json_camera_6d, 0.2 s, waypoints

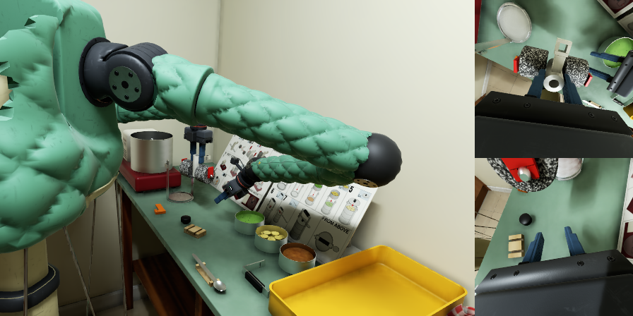R -59 154 1293, -63 55 54, 54 -19 82, 42. L -157 4 1324, -7 96 26, 77 22 -60, 34. Base. Camera 1442, 7 -96 -27
{"right": {"position": [-0.059, 0.154, 1.293], "rotation": [-0.551, -0.815, 0.179, 0.542, -0.187, 0.819], "gripper": 0.042}, "left": {"position": [-0.157, 0.004, 1.324], "rotation": [0.633, -0.159, 0.757, 0.771, 0.217, -0.599], "gripper": 0.034}, "base": [0.000, 0.000, 0.000]}

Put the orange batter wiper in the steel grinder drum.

{"right": {"position": [-0.076, 0.151, 1.298], "rotation": [-0.552, -0.806, 0.216, 0.570, -0.176, 0.802], "gripper": 0.046}, "left": {"position": [-0.172, -0.051, 1.332], "rotation": [0.660, -0.158, 0.734, 0.748, 0.221, -0.625], "gripper": 0.024}, "base": [0.000, 0.000, 0.000]}
